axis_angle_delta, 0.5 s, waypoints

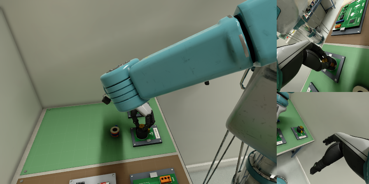R 346 27 1081, 0 0 -100, 100 0 0, 96, tips 15 -12 123, 21 106 124, 4 106 125. L 370 273 919, 1 0 -100, 85 52 0, 15, tips 16 -31 124, 24 -60 125, 6 -61 125. Base. Camera -52 565 1434, 69 -45 -56, -56 -83 -1

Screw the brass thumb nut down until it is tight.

right position: 0.0 0.0 0.0; rotation: 0.89 0.40 0.21 0.1
left position: 0.1 -0.1 0.0; rotation: 0.00 0.01 -1.00 55.4; gripper: 0.0; thumb: -0.1 -2.3 -0.8; index: -0.3 1.0 -0.3; middle: 0.0 1.0 -0.4
base: 0.0 0.0 0.0
